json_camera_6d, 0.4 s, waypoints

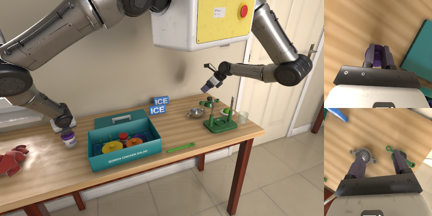R 278 -127 1090, -50 54 68, 55 -41 73, 70. L -485 110 872, -34 49 81, 78 -33 53, 20. Base. Camera 568, -5 -88 -46
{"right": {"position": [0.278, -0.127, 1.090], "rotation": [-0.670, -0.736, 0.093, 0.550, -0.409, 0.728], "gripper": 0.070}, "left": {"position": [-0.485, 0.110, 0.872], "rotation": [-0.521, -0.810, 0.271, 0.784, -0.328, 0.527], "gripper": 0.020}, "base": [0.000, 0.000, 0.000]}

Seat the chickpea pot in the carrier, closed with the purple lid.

{"right": {"position": [0.279, -0.127, 1.090], "rotation": [-0.670, -0.736, 0.093, 0.550, -0.408, 0.729], "gripper": 0.070}, "left": {"position": [-0.483, 0.133, 0.884], "rotation": [-0.521, -0.809, 0.270, 0.783, -0.327, 0.529], "gripper": 0.011}, "base": [0.000, 0.000, 0.000]}
